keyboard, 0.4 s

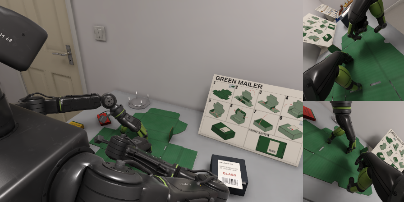R -58 629 637, 9 98 18, 46 -20 86, 28, tips 16 17 107, 16 77 108, 6 44 75, -10 40 66, -21 39 60. L -95 652 763, 1 100 2, -96 0 27, 84, tips 12 1 124, 18 -96 125, 3 -100 124, -13 -98 122, -28 -98 105. Base. Camera 1488, -1 50 87, 100 1 0

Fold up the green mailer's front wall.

R> w1 x1 L> a3 f1 s6 e1
